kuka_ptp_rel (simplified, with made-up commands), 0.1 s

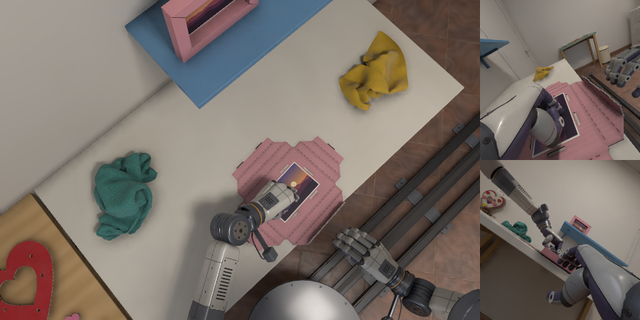R joints -55 31 -15 104 31 53 -17, 233 -245 768, 82 14 -56, 55 10 83, 60, tips 15 10 125, 21 85 126, 4 84 126, -13 85 122, -28 87 110. L joints 35 1 -62 73 77 -50 -43, 404 -219 792, -22 -35 -91, -9 94 -34, 0, tips 21 -44 80, 15 -62 128, 6 -44 74, -10 -40 66, -23 -39 60. Torso joints 720. Base. Camera 389 -26 1816, 18 -16 -97, -67 -75 0

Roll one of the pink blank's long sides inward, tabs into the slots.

R: GRIP(59.9)
L: PTP_REL {A1 0.02, A2 0.02, A3 -0.03, A4 0.17, A5 -0.11, A6 -0.02, A7 0.21}
L: SET_index({index_x 0.6, index_y 3.0, index_z -0.7})
